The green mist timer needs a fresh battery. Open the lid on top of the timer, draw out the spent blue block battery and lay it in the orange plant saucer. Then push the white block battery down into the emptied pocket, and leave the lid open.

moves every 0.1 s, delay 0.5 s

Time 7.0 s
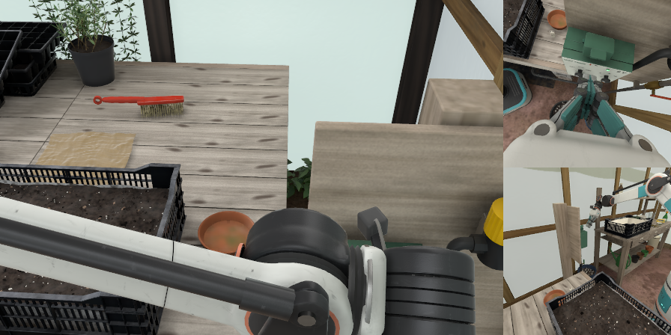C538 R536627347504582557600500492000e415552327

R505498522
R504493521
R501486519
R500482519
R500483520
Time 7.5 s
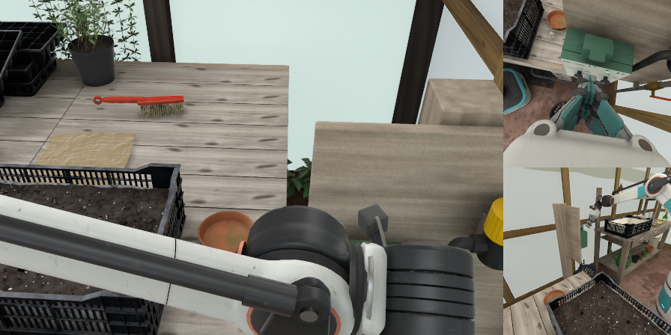C538 R537627349504582557600500492000e415553327

R500487521
R500491522
R500495521
R500498518
R500499514
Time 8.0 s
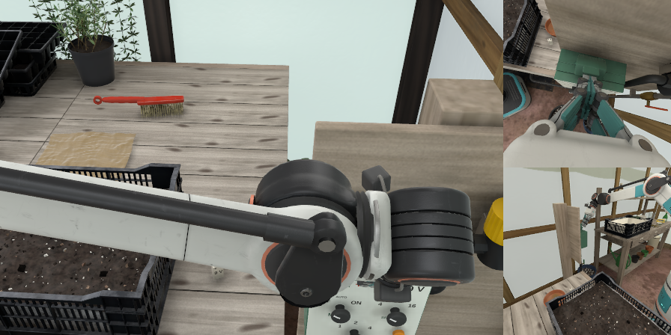C538 R539622360504582557600500492000e416553332

R499499508
hold
hold
R498498498504500499540
R498498495509500499500
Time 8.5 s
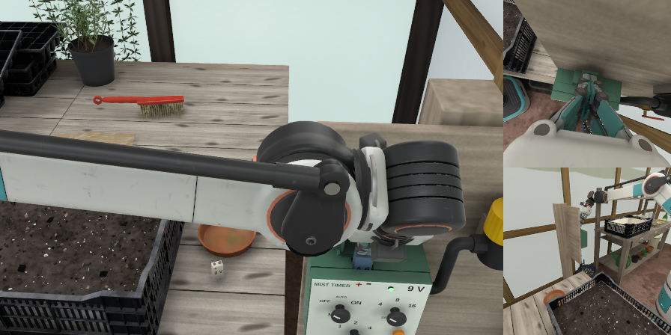C538 R540620371504582557600500492000e416553336

R498498490513500499500
R498499488516499499500
R498499488518499498500
R498500490518500498500
R498501492518500499500
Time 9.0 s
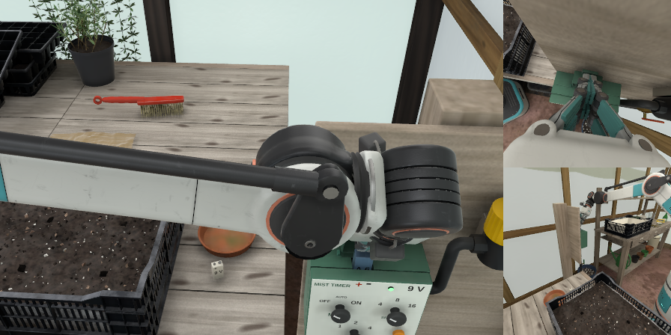C538 R540620372505579561600500492001e416553336

R498502493518500499500
R498504494518500499500
R498505496518499498500
R498505497518499498500
R498505497518500499500
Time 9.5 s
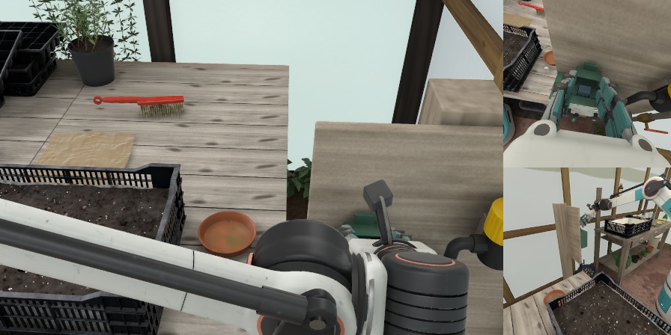C538 R539620366507557582600500492046e417556329

R498505496518500499500
R498504496517500499500
R498503498513500499500
R498502499509500499500
R498500499505500499500
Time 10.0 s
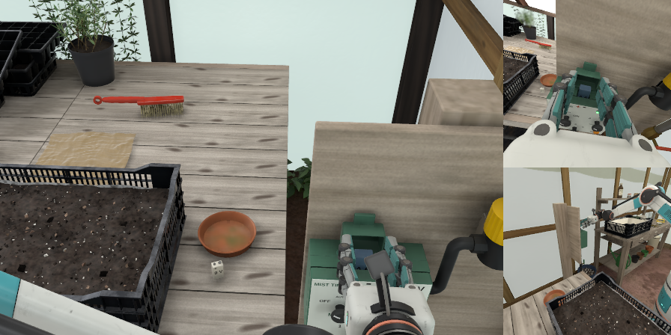C538 R539623363507528596600499493046e423565322

hold
hold
R499498501
hold
hold
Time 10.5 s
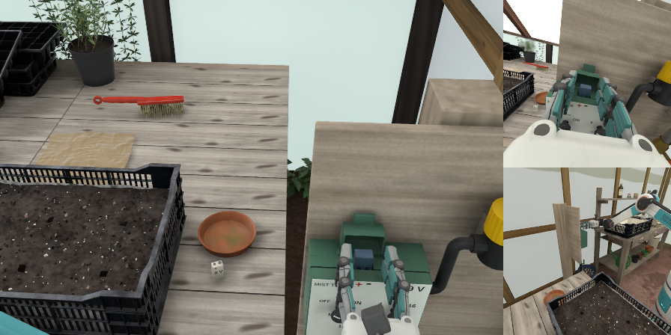C538 R539626361508501600600500492046e427575319

R499499506
R499500512
R499501515500499500500
R500500513
R500499507
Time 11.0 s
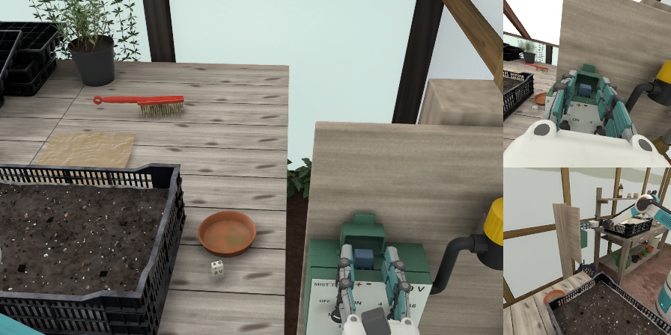C538 R539626361508500600600500492046e428576319

hold
hold
R498498501500500500460
R498498501500500500460
R499498501500500500460
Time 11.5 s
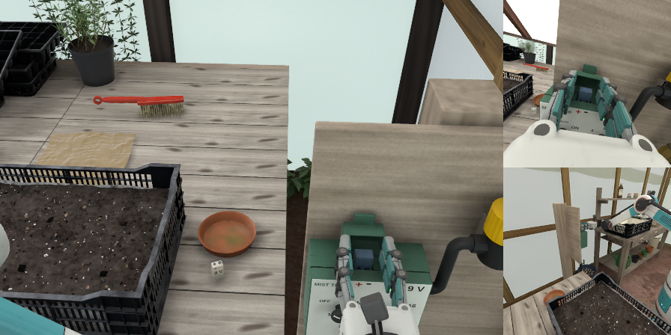C538 R540627367507500600600500493046e428576322

R499498500
R498498500500500500469
hold
hold
hold
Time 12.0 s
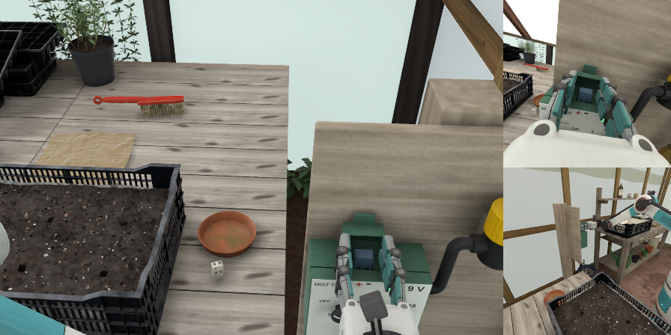C538 R539627368507500600600500493040e428576322

R498489500
R498479500
R498472500
R496471499500500499500
R487472497497500499500
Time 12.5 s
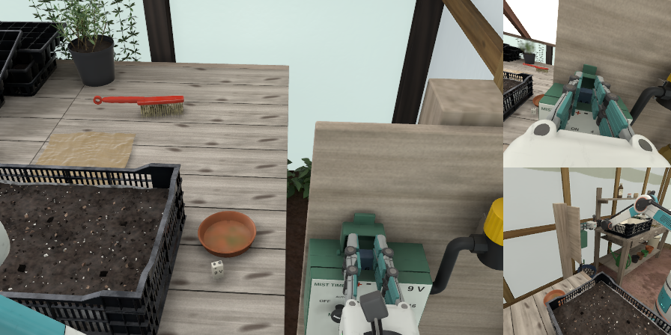C538 R539627368507499600600500493024e428576322

R476478496493500499500
R461490497490500499500
R451501499488500499500
R446505500488500499500
R446506502487499499500
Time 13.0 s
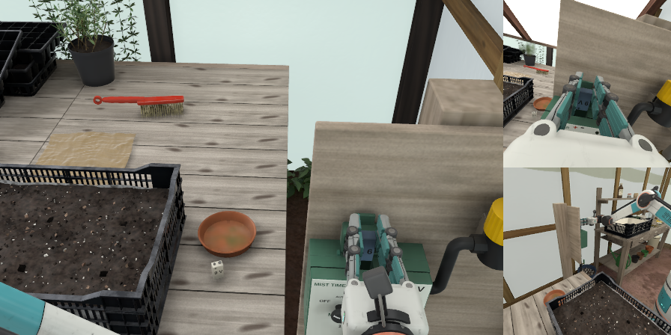C538 R538616367507501600600499493024e426570323

R448510507486498499500
R452515514487498499500
R459521523487498499500
R466525531487498499500
R475528537487499499500
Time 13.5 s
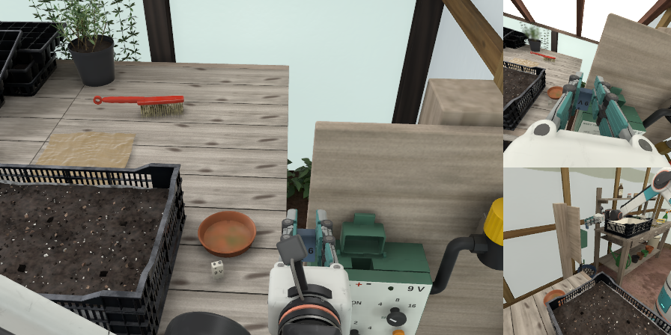C538 R515614366508520598600496492024e409547324

R482529540487499499500
R489529541486499499500
R494528542487499499500
R496529542487499499500
R498529542487499499500
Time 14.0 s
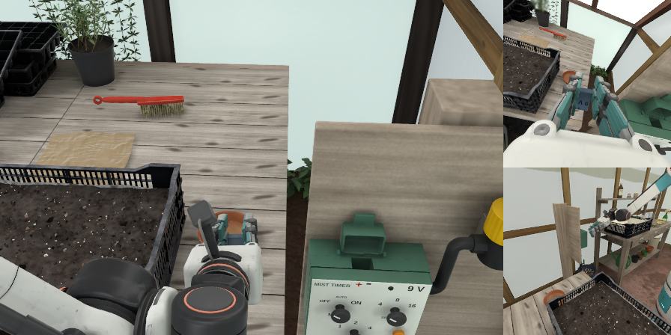C538 R493625378507543590600492496024e394533330

R499528543487498499500
R499529543487498499500
R498529542488499499500
R498528542488499499500
R498528542487499500500
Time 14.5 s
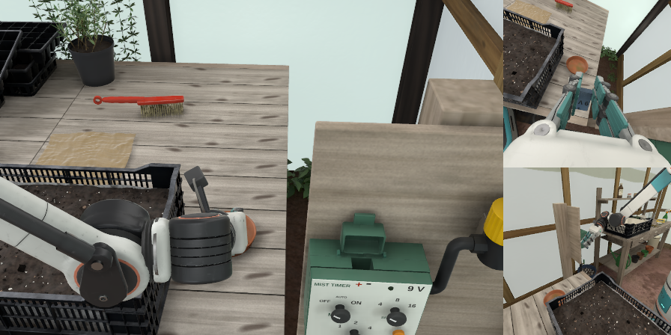C538 R489643401506564577600490500024e393532342

R498529542487498500500
R498529541488498499500
R498530540488498499500
R497532540488498500500
R497533539488499500500
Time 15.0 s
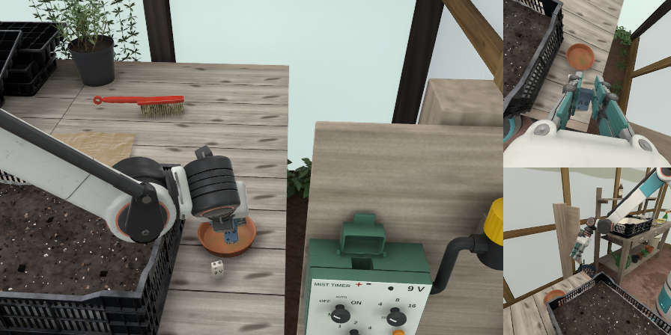C538 R489658422505579561599490506024e398538357

R496534536487499500500
R495535535487498500500
R494537534488498500500
R493539532488498500500
R493538530488498500500
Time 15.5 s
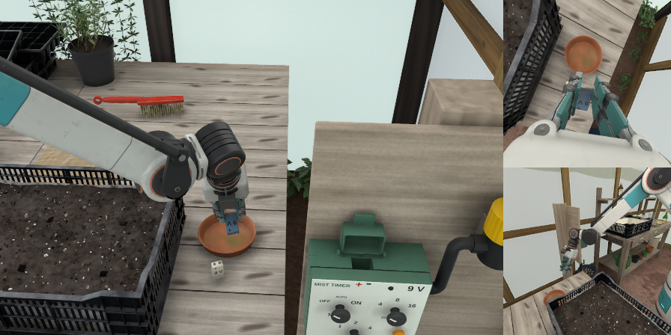C538 R488678448503592539599492512024e404550375

R493537528488498501500
R494530522490498501500
R496520515492498500500
R497509507
hold
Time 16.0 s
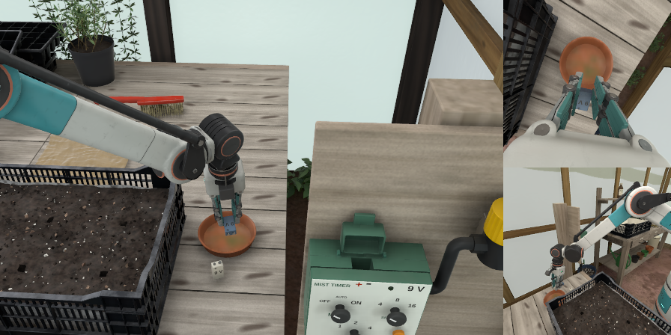C538 R485700467501599515598496517024e407570395

hold
R500498499500500500500
hold
R500503499
R500509499
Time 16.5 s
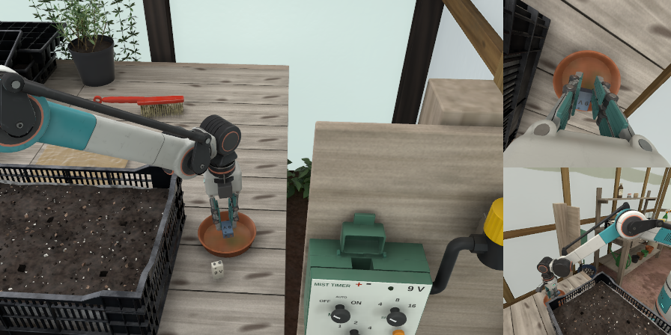C538 R482712476501600500598499520024e407589406

R500512499500500501500
R500512498
R500511498
R500509498500500500513
R500505498
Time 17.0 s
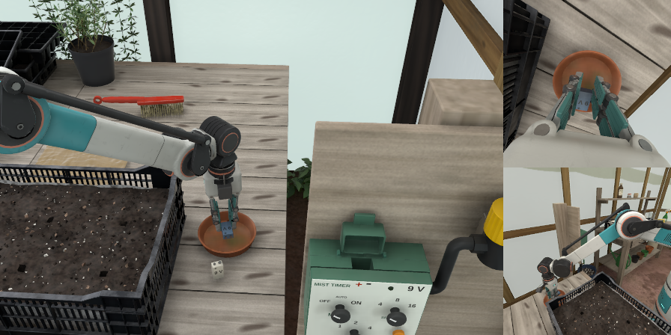C538 R482714476501600500598499520024e408590406

hold
R500498499
hold
hold
hold
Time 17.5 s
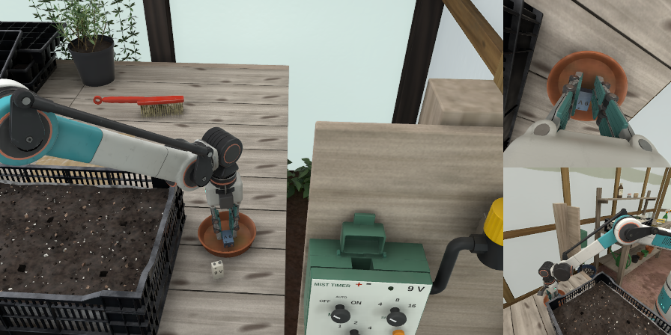C538 R483721476500600500598500520024e409596407

hold
hold
hold
hold
R500498498
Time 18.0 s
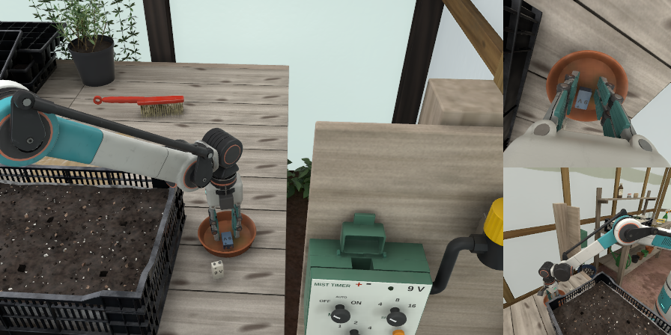C538 R483721476500600500598500520038e409596407

hold
hold
hold
R500489499
R500478498500500500508
